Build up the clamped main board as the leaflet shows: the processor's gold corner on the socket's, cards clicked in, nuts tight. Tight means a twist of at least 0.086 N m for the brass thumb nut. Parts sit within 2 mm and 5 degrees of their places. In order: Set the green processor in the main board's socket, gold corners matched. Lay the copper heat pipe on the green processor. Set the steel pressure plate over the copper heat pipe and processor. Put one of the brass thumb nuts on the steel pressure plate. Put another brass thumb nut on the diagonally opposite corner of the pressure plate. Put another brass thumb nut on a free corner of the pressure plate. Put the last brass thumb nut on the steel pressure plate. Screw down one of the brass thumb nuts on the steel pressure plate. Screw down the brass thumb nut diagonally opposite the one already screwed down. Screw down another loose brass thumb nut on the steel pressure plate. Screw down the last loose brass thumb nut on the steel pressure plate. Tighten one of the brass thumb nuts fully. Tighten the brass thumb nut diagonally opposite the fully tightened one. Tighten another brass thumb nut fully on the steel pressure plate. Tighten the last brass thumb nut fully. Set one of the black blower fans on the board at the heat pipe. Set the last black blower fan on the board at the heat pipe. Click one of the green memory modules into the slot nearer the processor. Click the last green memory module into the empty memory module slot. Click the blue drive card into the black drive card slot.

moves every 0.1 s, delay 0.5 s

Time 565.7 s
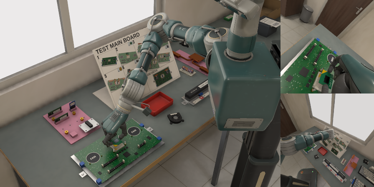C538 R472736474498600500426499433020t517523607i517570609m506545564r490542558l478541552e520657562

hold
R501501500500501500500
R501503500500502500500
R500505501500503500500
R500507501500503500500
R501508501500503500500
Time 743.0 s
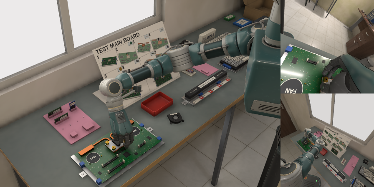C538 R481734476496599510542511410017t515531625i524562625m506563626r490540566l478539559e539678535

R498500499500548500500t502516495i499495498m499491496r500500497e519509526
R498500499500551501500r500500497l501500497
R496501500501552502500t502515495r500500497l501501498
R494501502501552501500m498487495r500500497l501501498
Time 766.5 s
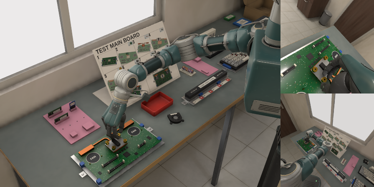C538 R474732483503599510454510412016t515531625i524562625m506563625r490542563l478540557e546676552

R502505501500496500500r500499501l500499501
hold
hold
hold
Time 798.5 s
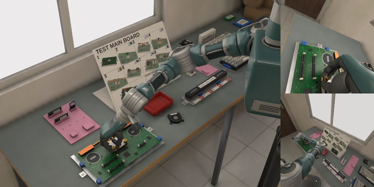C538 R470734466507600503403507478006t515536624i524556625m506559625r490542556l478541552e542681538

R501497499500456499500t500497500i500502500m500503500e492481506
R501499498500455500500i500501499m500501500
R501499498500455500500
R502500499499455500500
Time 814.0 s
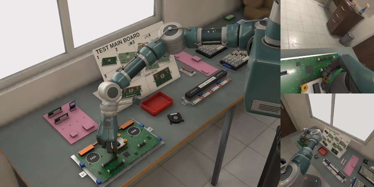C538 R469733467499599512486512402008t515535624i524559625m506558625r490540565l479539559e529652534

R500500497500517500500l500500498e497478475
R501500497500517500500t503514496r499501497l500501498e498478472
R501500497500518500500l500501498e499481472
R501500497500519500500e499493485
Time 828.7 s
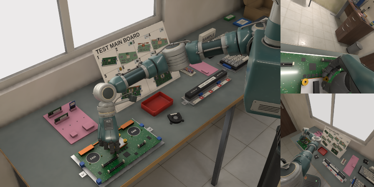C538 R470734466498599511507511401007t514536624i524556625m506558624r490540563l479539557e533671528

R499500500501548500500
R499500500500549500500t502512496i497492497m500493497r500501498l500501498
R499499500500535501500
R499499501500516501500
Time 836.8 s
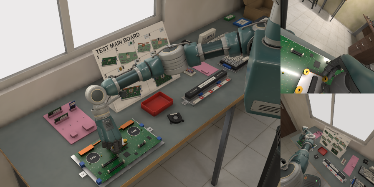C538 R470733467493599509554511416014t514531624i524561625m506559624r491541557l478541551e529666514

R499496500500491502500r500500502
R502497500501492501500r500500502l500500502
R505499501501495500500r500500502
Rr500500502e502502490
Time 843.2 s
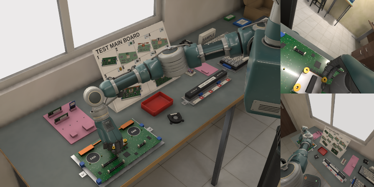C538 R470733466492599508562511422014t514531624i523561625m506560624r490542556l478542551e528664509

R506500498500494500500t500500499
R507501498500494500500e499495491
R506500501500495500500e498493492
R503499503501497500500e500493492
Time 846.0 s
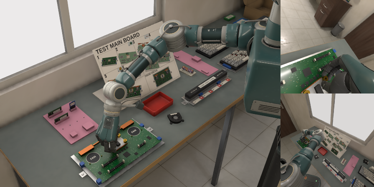C538 R469734467501599510465510407006t515536624i524558625m506555624r490540560l479540554e530653537

R500498499500532500500
R499498500500536501500
R498497500500533501500m500497499r500501499
R498497500500519501500e506537513
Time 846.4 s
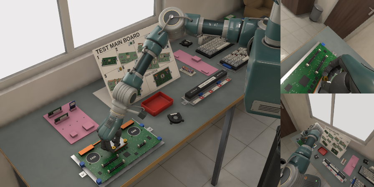C538 R469734467504600508430508429006t515535624i524557625m506555624r491541558l479541552e528638534

R498498500500507500500
Rt503515495i499495498m500499499r500501499
hold
R499498500501499500500t501509498i499497499
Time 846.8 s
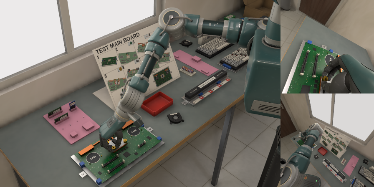C538 R469734467506600505406507467006t515535624i524557625m506555624r490542557l478542551e528638533

R499498500500496500500t500501500i500499500m500499500r500499500
R499498500500488500500t500499500i500501500m500501500
R500496500500474500500t500499500i500502500
R502495499501464500500t500499499i500503500m500503500e499486502
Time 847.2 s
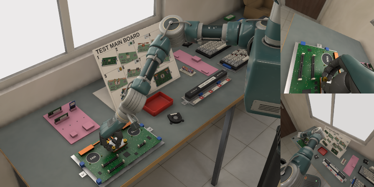C538 R469733467507600503403507478006t514534624i524556624m506554623r490543556l478542551e529648536

R502497499500464500500e500491502
R501498498500468500500
R501500499500470500500i500501500m500504501r500499502l500499501e506527508
R501500499500468500500i500502500m500504501r500500504e509544507
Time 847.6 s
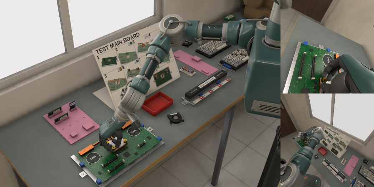C538 R469733467506600504406507466010t514531625i524557625m506555623r490542556l478542551e530647537

R502500501500465500500m500504501r500501505l501498505e510550501
R502500501500462501500i500502501m500503501r500499506l501499504
R502501500500458501500r500500504l501498504
R502500498501453500500l500499503
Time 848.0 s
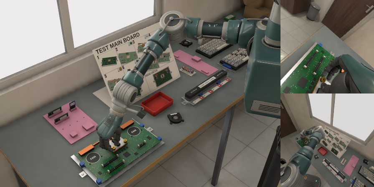C538 R469732467504600509433509426013t514531624i524560625m506557623r490542556l478542551e530644538

R502501498501450500500r500500502l500500502
R502501499500451500500
R502502499500462500500l500500501
R502501499500474501500r500499501l500500501
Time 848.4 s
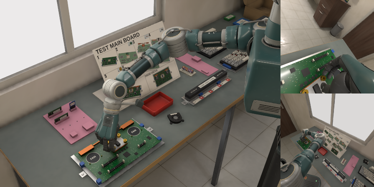C538 R469732467500600510478510403017t514531624i524563625m506562625r490541562l479540555e533661539

R501501500501481501500
R501501501501482500500t501500501l500500501
R502501500501484500500
R503500500501490501500
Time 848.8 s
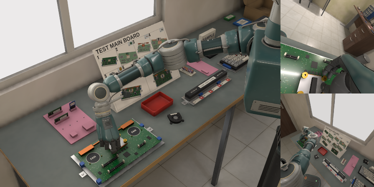C538 R469732467495599509544510411017t514530624i524563626m506563625r490541565l479539558e529664521

R503499501501496501500
Rl501500500
hold
hold
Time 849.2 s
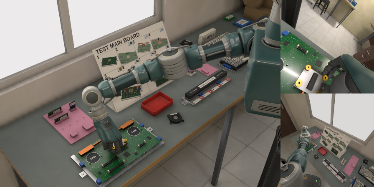C538 R469733467493599507568511427017t515530624i524563626m506563625r490540566l478539559e528663504

R503499500500502500500t500506500i500494500m500496501e499502512
R504499500500506500500e497504529
R504500501500513500500t500506500i500498500m500495500e498506543
R504500501500522500500t500503499i499497499m500499499
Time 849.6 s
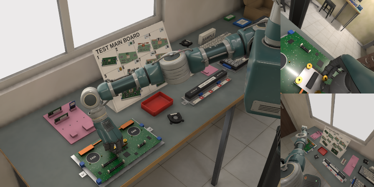C538 R469733467491599508572512431017t515530625i524563626m506563625r490540566l479539559e529662495

R503500500500534500500t501508497i499495498m500498498r500500499l500500499
R503500499500544500500t502513495i499492497m500495497r500500497l500500497
R502500499499550500500t503514495m500494497l501500497e512503555
R501499499499552500500t503514495m500493497r500500497
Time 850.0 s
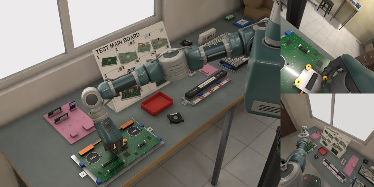C538 R469733466492599509568512427010t515534625i524559626m506559626r490540566l479539559e528662501

R501499499499548500500r500500497l501501498
R501499498499543501500l500500498
R501499498500540501500t504513496i498494498r500500497l500500498
R500499499500539500500r500500497l500500498e502493510
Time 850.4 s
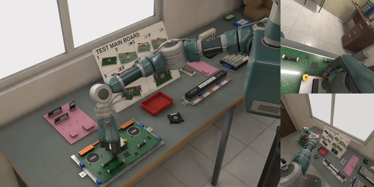C538 R470734467496599512523512403006t514536624i524557625m506559625r490540564l479539557e530666524

R500499499500539500500e507512506
R499499500500541501500e512532501
R499499501501547501500r499501498l500501499e511538492
R499499502501546501500
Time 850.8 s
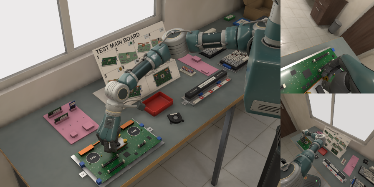C538 R470734467502599510459510410006t514537624i524557625m506559625r491540561l479539555e534663540

R498499501500529501500t501510497m500494498l500501499
Rt501512496r500501499l500501499
Rt501513495i498492497r500502499
R500499501501500500500t501514495l500501499
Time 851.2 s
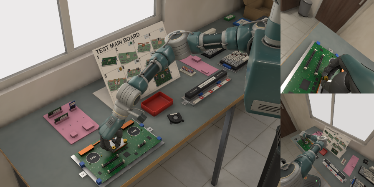C538 R470734466506600506416509446006t516537624i524558625m506558625r491540558l479539553e537667543

hold
hold
R499499501500497500500t500509497i499495498m500497498
R500499501500491500500t500502500i500499500m500499500
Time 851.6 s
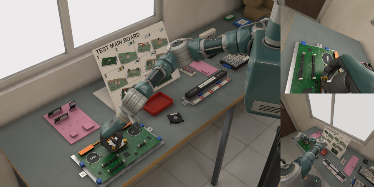C538 R470734466507600503403508478006t516536624i524558625m506557625r490541557l478541551e539674540

R500497501501478500500t500499500i500501500m500501500
R500495500501465500500t500499500i500501500m500502500
R501495499500458500500t500498500i499501500m500502500e495480508
R501497499499456500500t500498500i499501500m500503500
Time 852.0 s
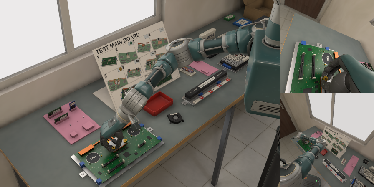C538 R470734466507600504403508478006t516536624i524558625m506557625r490542556l478542551e538674540

R501498498500457500500t500497500i499501499m500503500
R501499498500457500500i500501499
R502500499500456500500t499496500
R502500499499454499500
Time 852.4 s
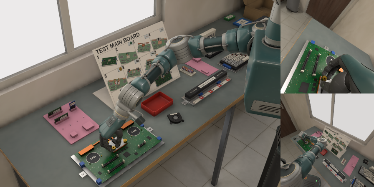C538 R470733467506600507417509446010t517534625i524561626m506559625r490542556l478542551e538672542

R502500499499452499500t499496500i500499500
R502501498500450500500t500497500e485493454
R502502498500452500500t501500500
R501500499500464500500
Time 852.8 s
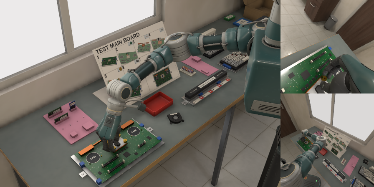C538 R470732467501599511463511408014t517534624i524563625m506562625r490542556l478542551e536668541

R502500499500476500500t500501500r500499501l500499501
R502501501500481501500r500500503l500500503
R501501501500482501500t499500500r500499504l500499503
R501501500501483500500r500499507l501498506
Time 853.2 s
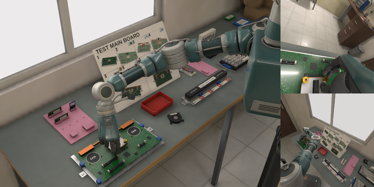C538 R470733467496599511531511406018t516530624i524563625m506563625r490542556l478542551e532668527

R502500499501486500500t499500500l501499503
R503500499501492500500r500499505l500500503
Rr500500502l500500502
R503499502r500500502
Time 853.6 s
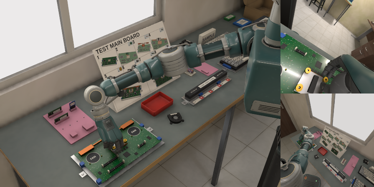C538 R470733467493599508563511423016t516531624i524562625m506562625r490542558l478541553e529665512

R503499502500500500500
Rl501500501
R503499500500501500500t500503500i500495500m500496500l501499501
R502499499500504500500m500495500e500503515
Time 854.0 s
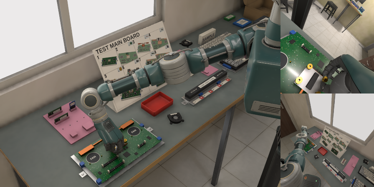C538 R470733466491599508574512434016t516531624i524562625m506562625r490540565l478540557e529662496

R502500499500509500500t500503500i500495500m500495500
R503500500500517500500t499503500i500497500m500496500
R502499500500526501500t500502499i500498499m500499499
R502499500500538501500t501508497i499496498m500497498r500500498l500501498
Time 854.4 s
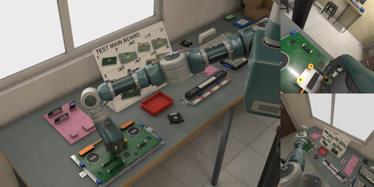C538 R470733467492599508574512434016t515531624i524562625m506562625r490540566l479540559e529662495

R501500499499546500500t502513496i499495498m499494497r500500497l500500497e512512557
R501499499499550500500l501500497
R500499499499551500500i499495498m499493497r500500497l501500497
R500499499499549501500t502512496i499494498r500500497
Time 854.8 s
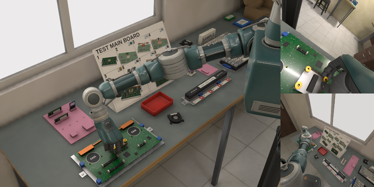C538 R470733466493599509562512422009t515533624i524557626m507558626r490540566l479539559e528664506

R500499499500546501500m500492496r500500497l500500498
R500500499500544500500r500500497l500500498e509504516
R499500500500544500500e512520507
R499500501500546501500m500492497r500501497l500501498e512525500
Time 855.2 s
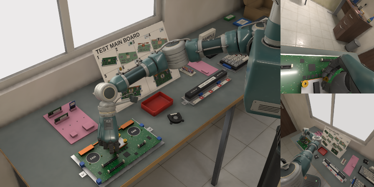C538 R470734466499599511501511401006t515535623i524556625m506558625r490540563l479539556e533669530

R499499501501549501500
R499499501501548501500
R499500501501532501500r499501498l500501499
hold
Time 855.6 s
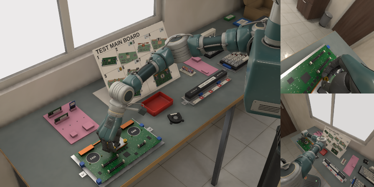C538 R470734466505600509440510420006t515536623i524555625m506558625r490540560l479539554e537670541

hold
R500499501500500500500r500502499l500501499
hold
hold
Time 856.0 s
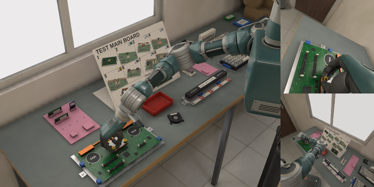C538 R470734466507600504404508473006t516536623i524556625m507558625r490541558l479540552e541678540

R500499500e493488501
Re489478503
R500500499e488474503
Re489474502
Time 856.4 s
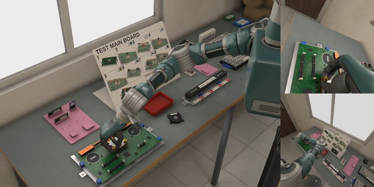C538 R470734466507600503403507478006t517536623i524556625m507557625r490543556l478542551e541679539

R501499499500498499500t500506498i499497499m500496498e491478501
R501499500500496499500t500501500i499500500m500499500e495487501
R501498499500487500500t500499500i500501500m500501500e499492505
R501496499501472500500t500499500i500502500m500502500
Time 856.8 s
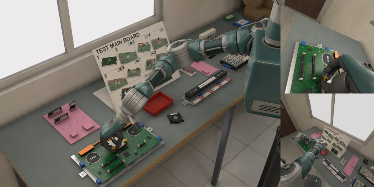C538 R470734466507600503403507478006t517536623i524556625m506557625r490543556l478542550e539675539

R502495499500462500500t500498500i500502500m500502500
R502496498499460500500t500498500i500502500m500502500e495478504
R502499498500462500500e493481497
R501499498500463500500t500501500m500501499
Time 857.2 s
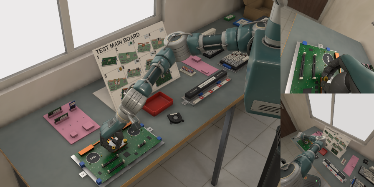C538 R470734466507600504404508474008t517534624i524557625m507558626r490543556l478542550e536667540

R502500499500462500500t500501500i500502500m500502500r500499502l500499501
R501500500500461500500t499500500m500502500r500498504l500499503
R502500499500458500500t499499500m500501500
R502500499500454500500r500499504
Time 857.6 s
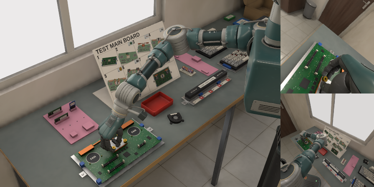C538 R470733467505600508430509430013t517532624i524560625m507561626r490543556l478542550e535661543

R502501499500450500500t499499501i499501500r500499504l501498503
R502502499500451500500t499499501r500499505l501498504
R502501498500465500500r500499504l500499502
R502499499500482500500r500500502l500500502
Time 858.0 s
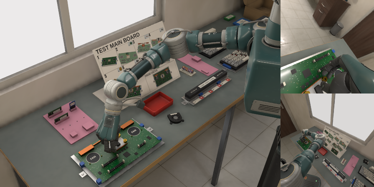C538 R470733467501599511476510403014t516533624i524562625m507563625r490542558l478541552e534663539

R501499501501491501500r500500502l501500502
R501499501501494501500t500500499r500500501l501500502
R501500500501494500500l500500502
R502500500500494500500
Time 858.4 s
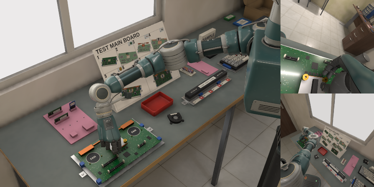C538 R470733466495599509542510410016t515531625i524563625m507563625r490540564l479539556e530666522

R502500499500494500500l500500501
R501500500500494500500
R501500500501494500500
R502500500501494501500
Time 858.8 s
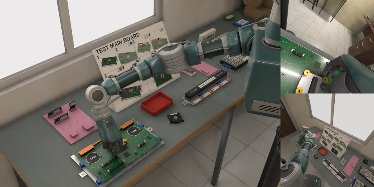C538 R470733466494599509554511416016t515531624i523563625m507563625r490540566l479539558e529665515

R502500500500494501500
R502500500500494500500
R502500500500495500500
R501499499500494500500
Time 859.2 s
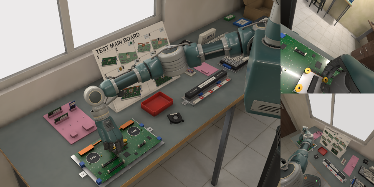C538 R470733466493599508561511422017t515531624i523563625m507563625r490540566l479539559e528664510

R498495500500494502500
R498495499500494503500e501500480
R503500502501495500500e504501482
R508504502e503502484
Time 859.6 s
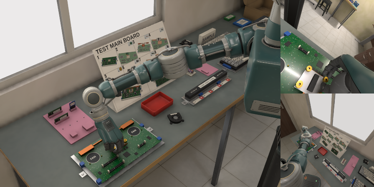C538 R470733467492599508568511427017t515531624i523563625m507563625r490540566l479539559e528664506

hold
R503499501
hold
hold
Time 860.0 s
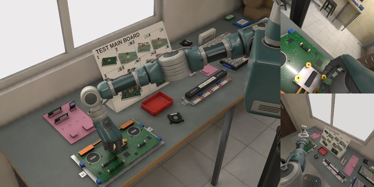C538 R469732466489599507573513433018t515531624i524565626m507563625r490540566l479539559e528662499

R502499499500503500500t500502500i500496500m500497500
R502499499500507500500t500504500i500495500m500495500
R502499499500515500500i500494500m500495500
R503499500499524500500t500503501i500499500m500496500e504522550
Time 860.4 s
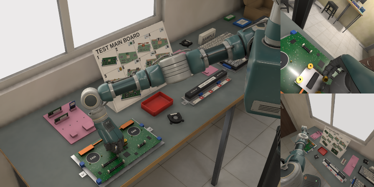C538 R470733467491599508575512435017t515531624i524563626m507563625r490540566l479539559e529663495

R502499499499536500500t500499500i500498499m500499500e507515560
R503500498499547499500t501505498i499496498m500498498r500500499l500500499e510509564
R503501498499552499500t501511496i499494498m499496497r500500497l501500497
R502500498499552500500t502515495i499494498m499495497
